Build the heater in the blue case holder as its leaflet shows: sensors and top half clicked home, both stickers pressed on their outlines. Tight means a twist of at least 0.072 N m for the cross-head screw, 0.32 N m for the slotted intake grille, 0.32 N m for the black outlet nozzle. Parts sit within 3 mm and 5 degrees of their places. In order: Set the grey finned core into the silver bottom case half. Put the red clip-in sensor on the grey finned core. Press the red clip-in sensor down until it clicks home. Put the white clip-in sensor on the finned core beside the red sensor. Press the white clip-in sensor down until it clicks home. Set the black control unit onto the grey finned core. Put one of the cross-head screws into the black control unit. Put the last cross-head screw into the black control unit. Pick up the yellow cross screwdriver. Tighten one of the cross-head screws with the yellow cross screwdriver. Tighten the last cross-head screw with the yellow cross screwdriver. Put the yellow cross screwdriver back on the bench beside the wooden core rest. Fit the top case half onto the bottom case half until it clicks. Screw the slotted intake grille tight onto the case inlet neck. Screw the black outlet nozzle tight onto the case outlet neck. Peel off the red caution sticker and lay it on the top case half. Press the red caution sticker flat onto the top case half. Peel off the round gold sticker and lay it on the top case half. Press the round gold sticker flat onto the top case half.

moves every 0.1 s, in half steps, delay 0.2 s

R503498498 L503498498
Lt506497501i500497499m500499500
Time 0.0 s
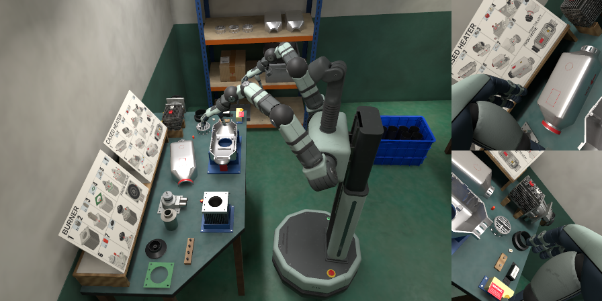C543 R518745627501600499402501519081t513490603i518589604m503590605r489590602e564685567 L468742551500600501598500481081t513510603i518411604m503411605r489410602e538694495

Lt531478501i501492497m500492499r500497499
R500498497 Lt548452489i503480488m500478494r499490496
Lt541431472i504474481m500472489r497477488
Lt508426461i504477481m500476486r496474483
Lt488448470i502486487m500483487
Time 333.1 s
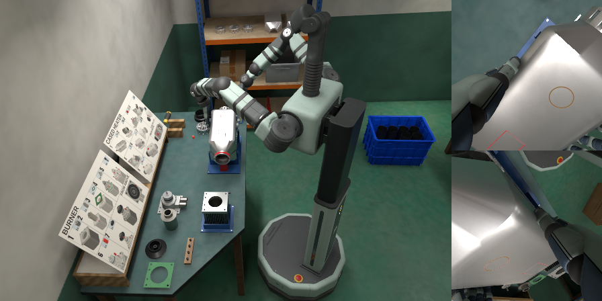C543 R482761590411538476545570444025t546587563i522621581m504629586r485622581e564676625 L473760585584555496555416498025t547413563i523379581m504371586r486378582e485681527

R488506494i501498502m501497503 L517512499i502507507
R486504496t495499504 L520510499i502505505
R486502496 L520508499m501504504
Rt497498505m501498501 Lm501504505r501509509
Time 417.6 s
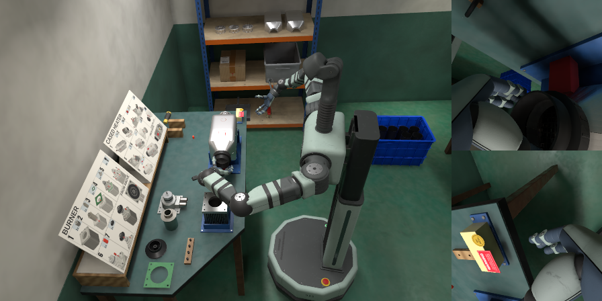C543 R526802666407504464504600501081t513481599i517595602m503599600r489599597e596729633 L471791534505500600437423503081t513509603i517411604m503411605r490410602e496749436

Ri500503497 Lt500496500i500504500m500504499r500506500
Ri501503497 Lt499500500m500504500r500506500
Ri501503497 Li500497499m500505500r500506500
Ri500503497 Lm500506500r500506500
Ri500503497 L502498499502500499500m500505500r500506500
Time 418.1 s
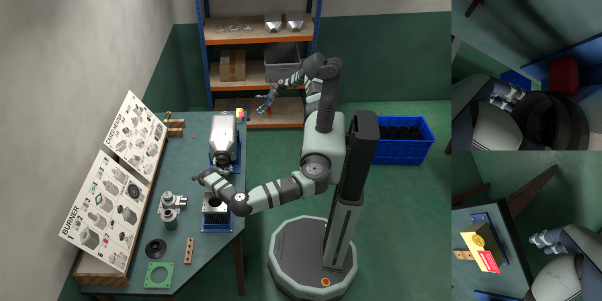C543 R526802666407504464504600501081t513481599i517595602m503599600r489599597e596729633 L471791533505500600436423503074t513504604i517417606m503418605r490419602e496749436

Ri500503497 Lt500495501i500499500m500501500r499500500
Ri500503497 Lt500486501i500504501m500503500r500498500
Ri500503497 Lt501477501i500509502m500506500
Ri500503497 Lt501475500i500511502m500508500
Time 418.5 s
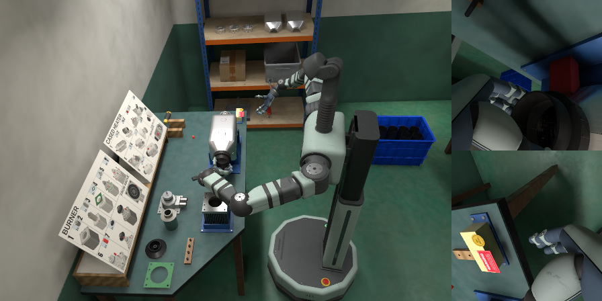C543 R526802666407504464504600501081t513481599i517595602m503599600r489599597e596729633 L471791534505500600436423503073t513504604i517415606m503420605r489423602e496749436

Ri500503497 Lt501476500i500510502m500510500
Ri501503497 Lr500501500
Ri501503497 Lm501510500
Ri500503497
Ri500503497
Ri500503497 L502500499500500510500
Ri500503497 L502498499501500527500
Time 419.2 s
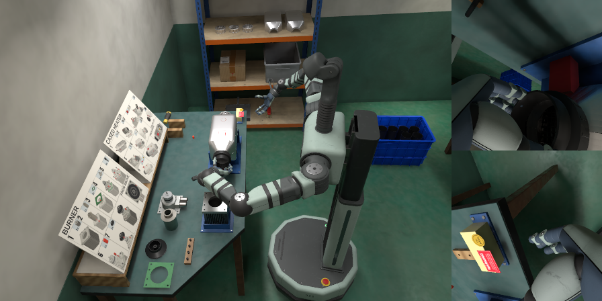C543 R526802666407504464504600501081t513481599i517595602m503599600r489599597e596730633 L471791533505500600436423503069t513501605i518419607m503421605r490423602e496749436

Ri500503497 L502498499504500540500
Ri500503497 L500498500504500547500t499475499
Ri500503497 L499498498504500547500e508500478
Ri501503497 L499498498503498546500
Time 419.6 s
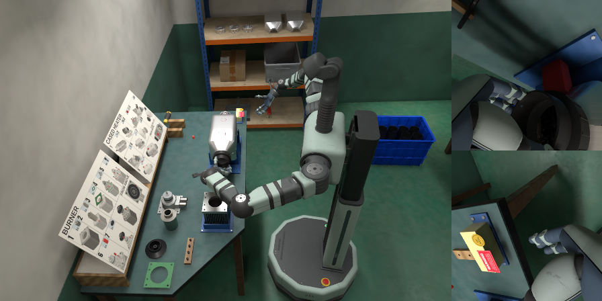C543 R526802666407504464504600501081t513481599i517595602m503599600r489599597e596730633 L471791534505500600458409502069t514501605i517419607m503421605r490423602e497747432

Ri501503497 L500498500503498546500
Ri500503497 L500498500504500547500
Ri500503497 L500498500504500547500
Ri500503497 L500496500504500547500
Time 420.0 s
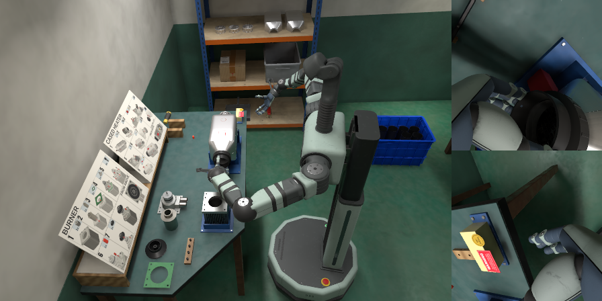C543 R526802666407504464504600501081t513481599i518594602m503599600r489599597e596730634 L471791534505500600492400500069t513501605i517419607m503420605r490423602e499747427

Ri500503497 L500496500504500547500
Ri500503497 L500496500505500545500
Ri500503497 L500496500505500545500
Ri501503497 L500496500504500547500
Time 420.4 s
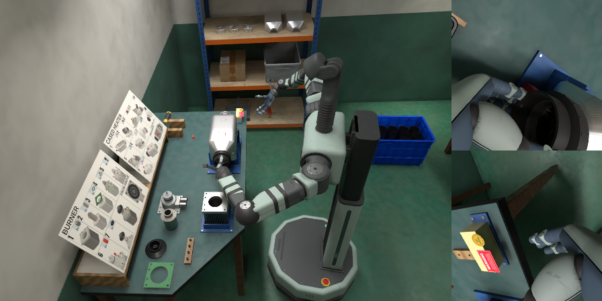C543 R526802666407504464504600501081t513481599i517595602m503599600r489599597e596730634 L471790534505500600526404498069t513501605i517418607m503420605r490423602e501747424

Ri501503497 L500496500504500547500e510524484
Ri500503497 L500496500506500546500
Ri500503497 L500496500506500546500
Ri500503497 L500496500506500546500
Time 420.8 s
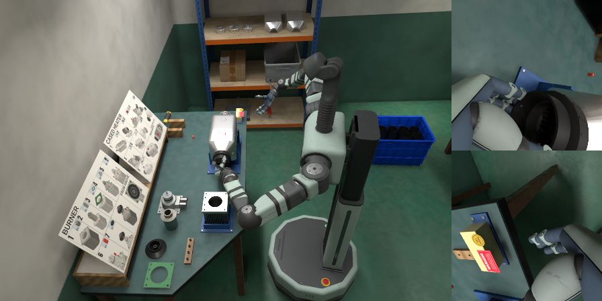C543 R526802666407504464504600501081t513481599i518594602m503599600r489599597e596730634 L471790534505500600558418497069t512501605i517418607m503420605r490422602e503751421

Ri500503497 L500494500506500546500
Ri500503497 L500494500504502547500
Ri500503497 L501494502504502547500
Ri500503497 L503494500506502546500r500503501
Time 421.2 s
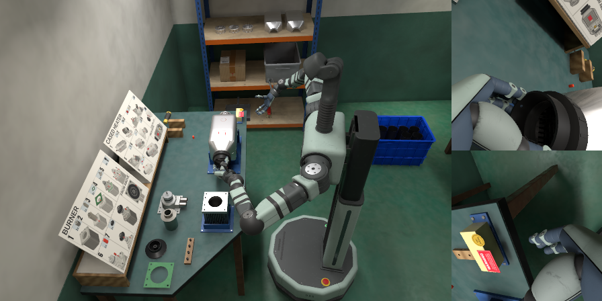C543 R526802666407504464504600501081t513481599i517595602m503599600r489599597e596730634 L471790534505500600582443496069t512501605i517418607m503420605r490422602e504757420

Ri501503497 L503494500506502546500
Ri501503497 L503494500506500549500t502476499r500504500
Ri500503497 L503492500506500549500e507540512
Ri500503497 L504492502506502549500e507538515
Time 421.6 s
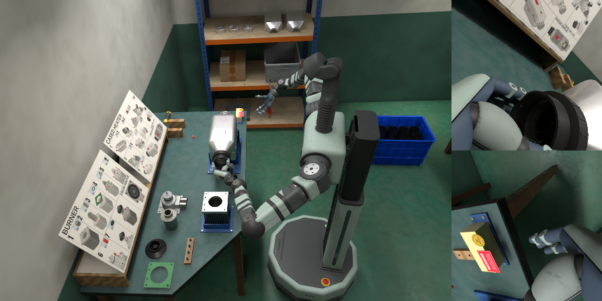C543 R526802666407504464504600501081t513481599i518594602m503599600r489599597e596730634 L471790534505500600596474495069t513500605i517418606m502420605r489424602e506764421

Ri500503497 L503498498500500497500t497476499m502510499r501499500
Ri500503497
Ri500503497
Ri500503497 Lt502477500r500504500
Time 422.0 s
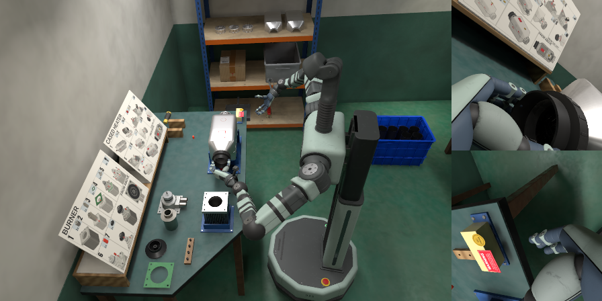C543 R526802666407504464504600501081t513481599i517595602m503599600r489599597e597729634 L471789534504500600598481496069t511500604i518418606m503419605r490422602e506766421

Ri500503497
Ri501503497
Ri501503497 L503500498500500510500
Ri500503497 L503498498501500520500
Ri500503497 L503498498501500524500t501476500r500501500
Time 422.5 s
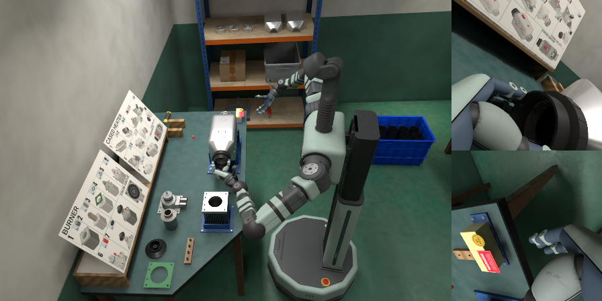C543 R526802666407504464504600501081t513481599i518595602m503599600r489599597e596729634 L471790534505500600599484495069t512500605i518418606m503420605r489423602e506766421

Ri500503497 L503496498503500526500
Ri500503497 L503494498502500519500t495477500r501499500
Ri500503497 Lt492477499
Ri500503497
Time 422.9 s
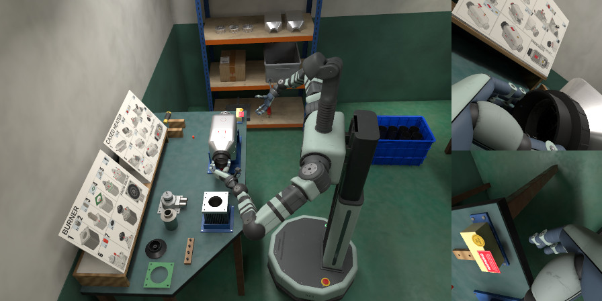C543 R526802666407504464504600501081t513481599i517595602m503599600r489599597e596729634 L471790533505500600600498495069t518500605i516417606m502420605r489423602e507769423

Ri501503497 L503494498501500504500t491477499r501503500
Ri501503497
Ri500503497 L503498498500500500500t491477499
Ri500503497
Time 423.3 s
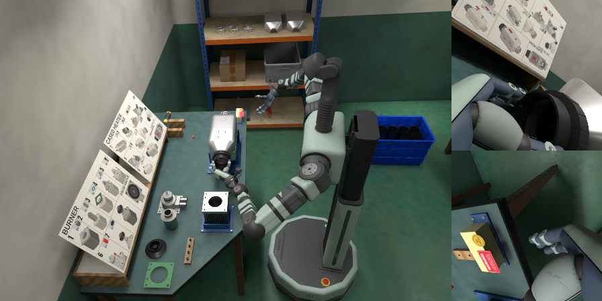C543 R526802666407504464504600501081t513481599i518594602m503599600r489599597e597729634 L471790533505500600600499495069t516500605i516417606m502420605r490423602e507769423

Ri500503497 Lt490477499m503511500r500502500
Ri500503497
Ri500503497
Ri500503497 L503498498500500500500
Ri500503497 Lt489477498i502510502
Ri501503497
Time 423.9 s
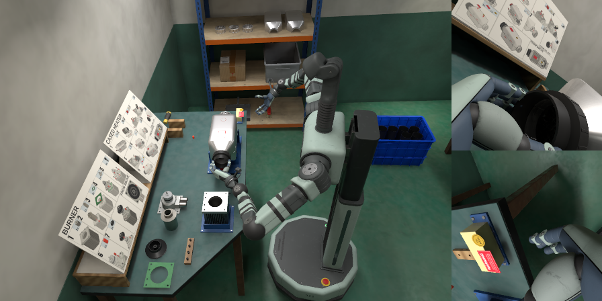C543 R526802666407504464504600501081t513481599i517595602m503599600r489599597e597729634 L471790533505500600600497495069t515500605i516417606m502420605r489423602e507768422

Ri501503497
Ri500503497 Lt493486500i501506501m502507500r501501500
Ri500503497 Lt499498500i500501500m500501500r500501500
Ri500503497 Lt500501500i500499500m500499500r500499500
Ri500503497
Ri500503497 Lt499500501i500499500m500499500r500498500
Ri500503497 Lt499500500i500499499m500499500
